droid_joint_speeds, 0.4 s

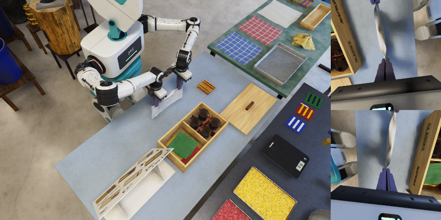R joints 120 23 -116 118 -71 67 10, 358 -74 138, 1 0 -100, 96 -28 1, 2. L joints 90 34 -85 110 92 -95 -30, 410 112 142, 0 0 -100, -96 28 0, 2. Torso joints 368. Base. Camera 757 -686 1211, -26 48 -84, 85 53 4

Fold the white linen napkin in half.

[0.13, 0.04, 0.09, 0.20, 0.10, 0.04, 0.09, 1.00, 0.10, 0.06, 0.02, 0.28, 0.13, -0.03, 0.28, 0.98, 0.002, 0.000, 0.000, 0.000]
